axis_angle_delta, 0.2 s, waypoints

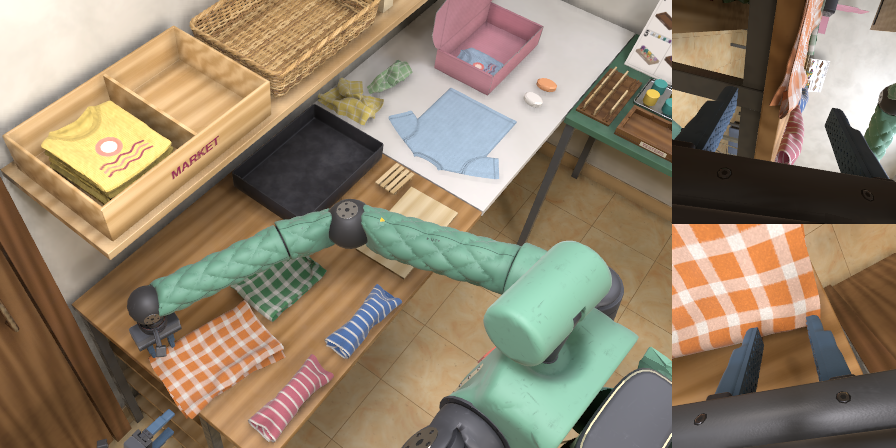R 812 356 870, 0 0 -100, 21 98 0, 40. L 670 464 808, 12 -98 -19, -2 -19 98, 79. Base. Camera -25 700 2474, 39 -46 -80, -73 -68 4

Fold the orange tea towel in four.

right position: 0.0 1.0 -0.4; rotation: 0.04 0.05 1.00 3.8
left position: -0.4 0.1 -1.3; rotation: -0.77 0.34 0.54 6.3
base: 0.0 0.0 0.0
